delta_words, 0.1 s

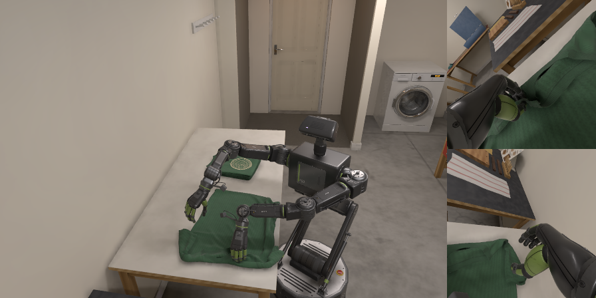R -181 996 1118, -6 100 -6, -72 -8 -69, 50, tips 15 14 125, 21 79 125, 4 79 125, -12 79 122, -28 81 109. L -7 1183 1038, 0 100 -3, 29 3 96, 1, tips 16 -45 120, 21 -59 124, 4 -62 124, -13 -62 122, -28 -63 109. Base. Camera 1201, -3 49 87, 100 6 0

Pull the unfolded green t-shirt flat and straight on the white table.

R right 0 open 1t500500500i500500500r500500500l500500500 L near 2 close 1t503481491i500513495m500506498r500501500l500501500 B500500500
